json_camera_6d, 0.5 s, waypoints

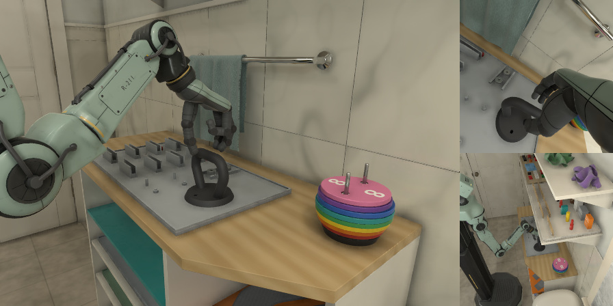R -55 -18 752, -1 96 29, 83 -15 53, 49, tips 20 22 149, 31 90 150, 8 90 150, -13 48 80. Base. Camera 345, 1 -96 -29
{"arm": {"position": [-0.055, -0.018, 0.752], "rotation": [-0.554, -0.245, 0.795, 0.832, -0.153, 0.533], "gripper": 0.049, "thumb": [0.020, 0.022, 0.149], "index": [0.031, 0.090, 0.150], "middle": [0.008, 0.090, 0.150], "ring": [-0.013, 0.048, 0.080]}, "base": [0.000, 0.000, 0.000]}

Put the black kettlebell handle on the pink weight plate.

{"arm": {"position": [-0.054, 0.018, 0.762], "rotation": [-0.554, -0.249, 0.794, 0.832, -0.154, 0.532], "gripper": 0.033, "thumb": [0.020, 0.029, 0.149], "index": [0.031, 0.078, 0.150], "middle": [0.008, 0.081, 0.150], "ring": [-0.013, 0.048, 0.079]}, "base": [0.000, 0.000, 0.000]}
